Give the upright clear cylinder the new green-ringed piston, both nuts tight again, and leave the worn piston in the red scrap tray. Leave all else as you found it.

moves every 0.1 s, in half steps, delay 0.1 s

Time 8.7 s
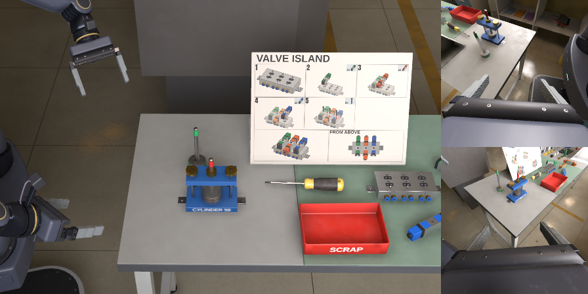C543 R429760477560558556573491432110e338679470 L424767596535565433409506458110e345683610

hold
L498498498 B505500500
B518500500
R502500500 L502500500 B534500500
B547500500
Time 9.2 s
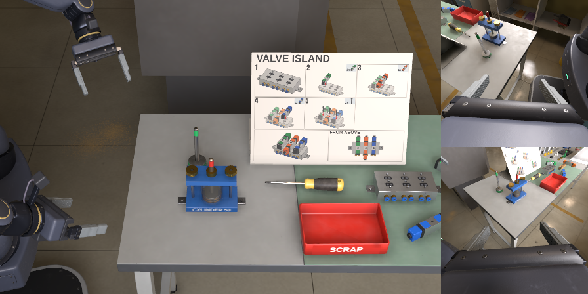C543 R433760478560558556572491432110e340679471 L427767596535565433409507458110e347683610

B551500500
B549500500
B539500500
B521500500
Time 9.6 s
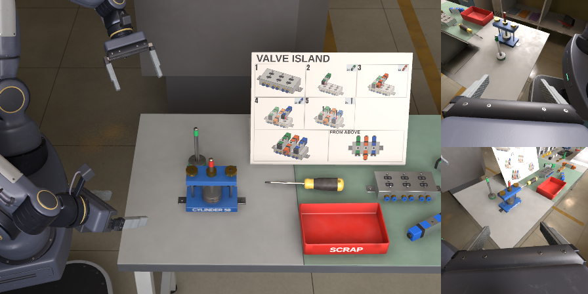C543 R456761484559558556573491432110e363679477 L450768603535565433409506459110e370683616

hold
hold
hold
hold
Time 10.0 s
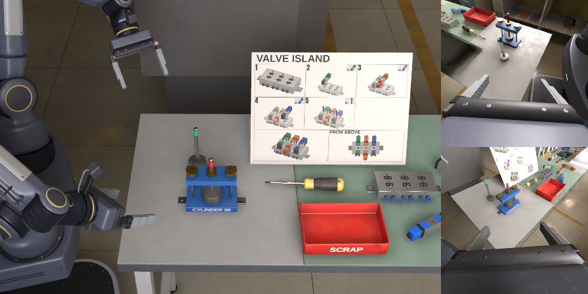C543 R456760484560558556572491432110e364679478 L450767603535565433409506458110e372683617

hold
hold
hold
R508502518494498504500
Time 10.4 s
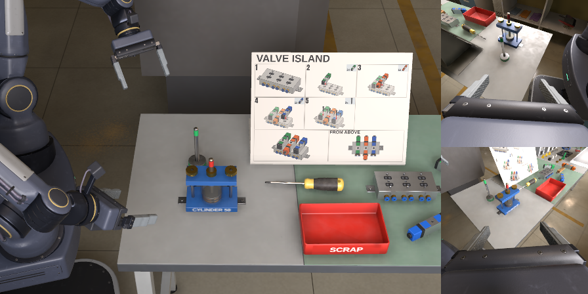C543 R456760484560558556573491432110e365679477 L451767603535565433409506459110e372683617

R520508538486496508460
R532512558476494514460
R538516568470492520460
R538514568468490522500
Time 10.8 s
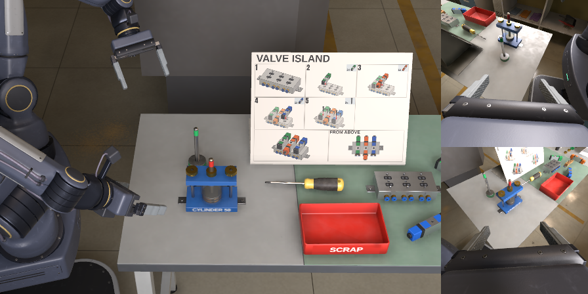C543 R461762493553569550576489436109e365679476 L451767603535565433409506458110e372683617

R534512562470490520460
R530510556470490518460
R524508548474492518467
R520506542478492516500
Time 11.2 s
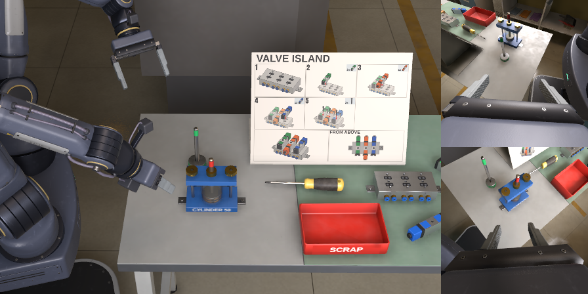C543 R469765507537587534582487445044e380676477 L451767603535565433409506458110e372683617

R518506538480492516500
R520506538480492516500
R522504542480490518500
R522504544480490518500
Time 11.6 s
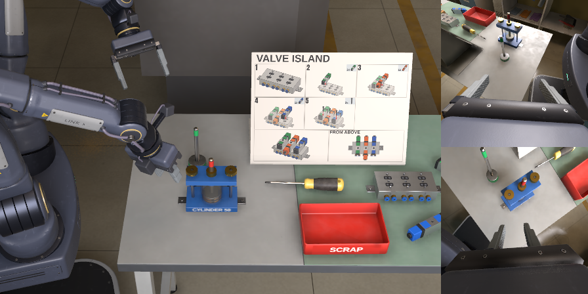C543 R473767514526594524586489450040e390675480 L451767603535565433409506458110e372683617

R522506548478490518500
R528508560474486522500
R534510570474486526500
R534510564480488522500
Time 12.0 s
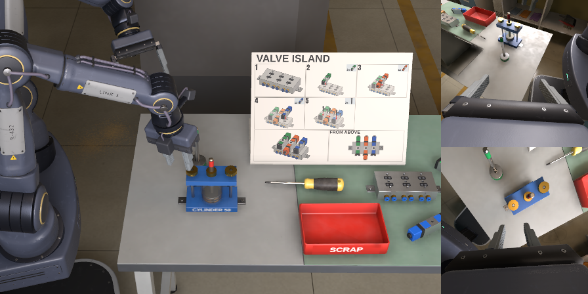C543 R479768525510599508591494459040e401677500 L451767603535565433409506458110e372683617

R524508546488492514500
R510502520496496506500
hold
R498498498500500500500
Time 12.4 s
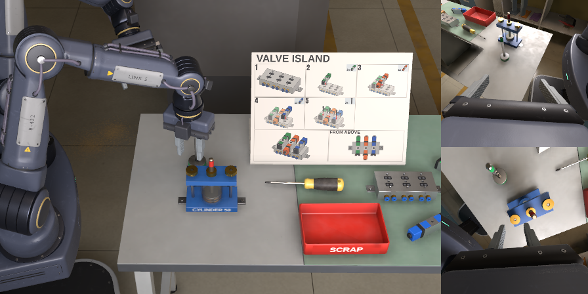C543 R483770533500600500593500464040e412684516 L451767603535565433409506458110e372683617

hold
hold
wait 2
R498498496
hold
